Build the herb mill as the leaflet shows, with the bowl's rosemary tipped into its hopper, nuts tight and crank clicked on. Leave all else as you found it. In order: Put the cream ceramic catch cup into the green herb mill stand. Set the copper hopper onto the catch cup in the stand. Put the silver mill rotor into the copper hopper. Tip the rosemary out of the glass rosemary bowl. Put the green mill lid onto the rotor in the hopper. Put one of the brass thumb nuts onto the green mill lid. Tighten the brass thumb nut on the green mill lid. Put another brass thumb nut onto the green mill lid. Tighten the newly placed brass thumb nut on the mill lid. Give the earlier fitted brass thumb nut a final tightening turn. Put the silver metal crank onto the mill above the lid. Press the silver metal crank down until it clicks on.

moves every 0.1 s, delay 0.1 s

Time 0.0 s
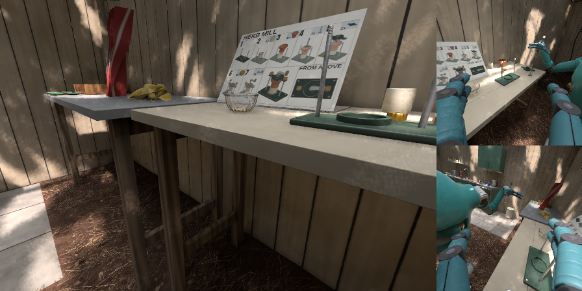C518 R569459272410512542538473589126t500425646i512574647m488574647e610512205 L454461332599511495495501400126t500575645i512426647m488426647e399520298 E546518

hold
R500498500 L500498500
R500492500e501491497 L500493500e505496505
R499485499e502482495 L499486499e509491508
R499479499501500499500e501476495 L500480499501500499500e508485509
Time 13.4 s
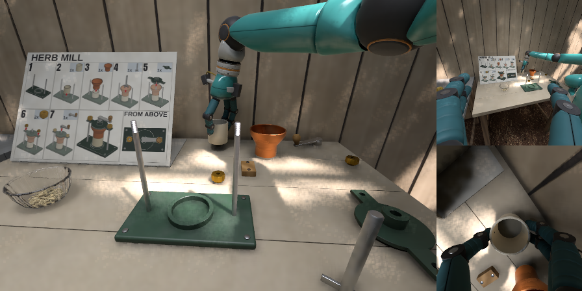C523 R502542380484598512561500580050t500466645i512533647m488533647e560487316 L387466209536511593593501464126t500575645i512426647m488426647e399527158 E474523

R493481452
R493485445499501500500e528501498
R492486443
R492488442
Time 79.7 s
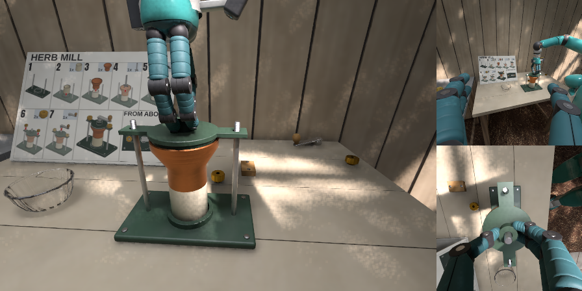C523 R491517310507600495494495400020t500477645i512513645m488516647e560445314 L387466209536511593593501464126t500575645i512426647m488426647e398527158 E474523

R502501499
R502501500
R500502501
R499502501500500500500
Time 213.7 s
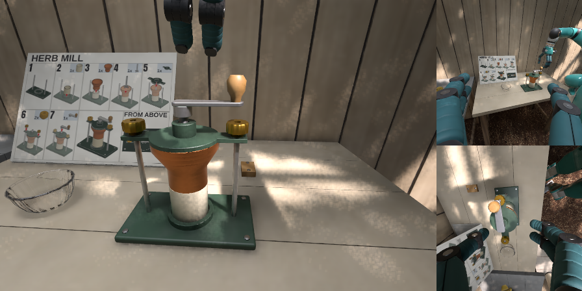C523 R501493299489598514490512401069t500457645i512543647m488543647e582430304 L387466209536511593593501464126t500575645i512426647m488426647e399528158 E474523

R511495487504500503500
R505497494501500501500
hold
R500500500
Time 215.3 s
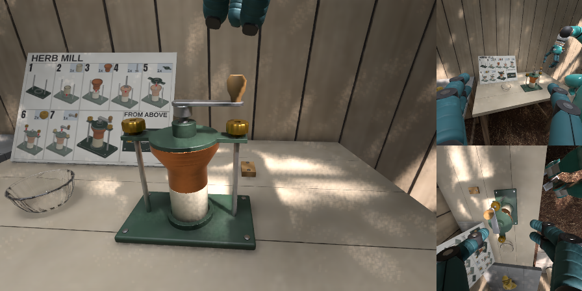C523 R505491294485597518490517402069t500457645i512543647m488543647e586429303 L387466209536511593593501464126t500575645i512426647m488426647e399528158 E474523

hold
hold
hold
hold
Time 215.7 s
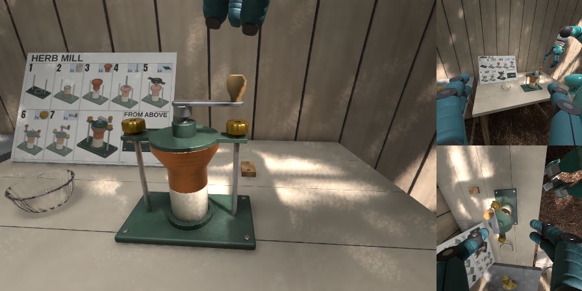C523 R505491294485597518490517402069t500457645i512543647m488543647e586429303 L387466209536511593593501464126t500575645i512426647m488426647e399528158 E474523

hold
hold
hold
hold
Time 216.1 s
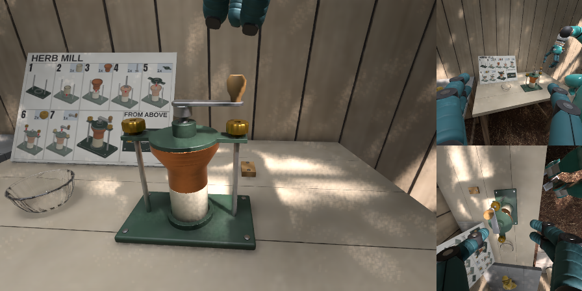C523 R505491294485597518490517402069t500457645i512543647m488543647e586429303 L387466209536511593593501464126t500575645i512426647m488426647e399528158 E474523

hold
hold
hold
hold
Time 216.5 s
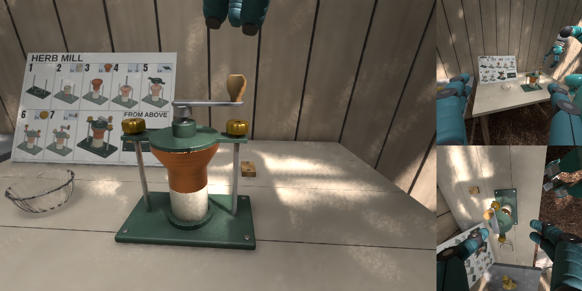C523 R505491294485597518490517402069t500457645i512543647m488543647e586429303 L387466209536511593593501464126t500575645i512426647m488426647e399528158 E474523

hold
hold
hold
hold
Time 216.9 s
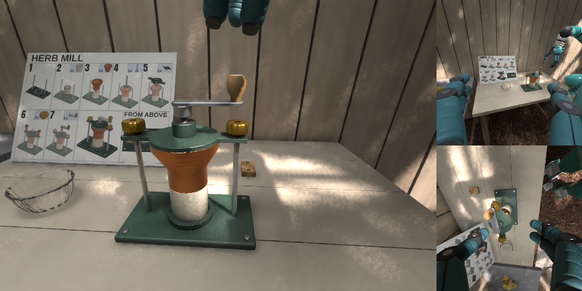C523 R505491294485597518490517402069t500457645i512543647m488543647e586429303 L387466209536511593593501464126t500575645i512426647m488426647e399528158 E474523

hold
hold
hold
hold
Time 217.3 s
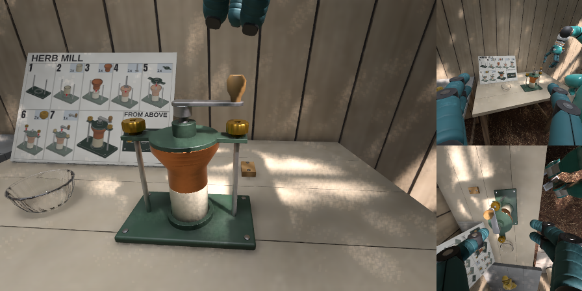C523 R505491294485597518490517402069t500457645i512543647m488543647e586429303 L387466209536511593593501464126t500575645i512426647m488426647e399528158 E474523

hold
hold
hold
hold
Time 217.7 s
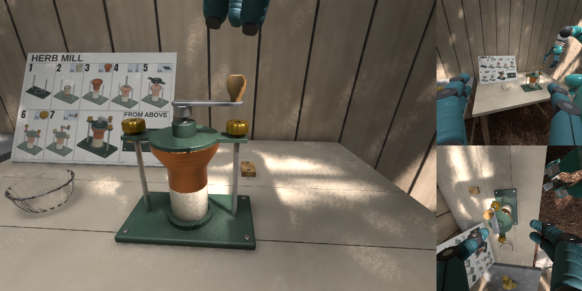C523 R505491294485597518490517402069t500457645i512543647m488543647e586429303 L387466209536511593593501464126t500575645i512426647m488426647e399528158 E474523

done
